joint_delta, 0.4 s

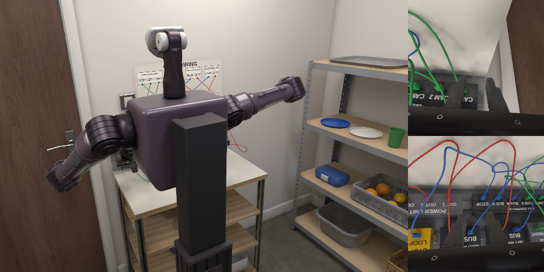R joints 33 104 -63 126 -9 -15 93, 485 -366 207, 75 14 -64, -18 98 1, 31. L joints 42 29 -61 96 -38 -64 98, 586 59 106, 65 -2 -76, 4 100 0, 31. Torso joints 784. Base. Camera -783 367 792, 81 -46 -36, -50 -87 -2

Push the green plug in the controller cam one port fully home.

R500500499501502500499500 L558421487363521539464500 B500500500
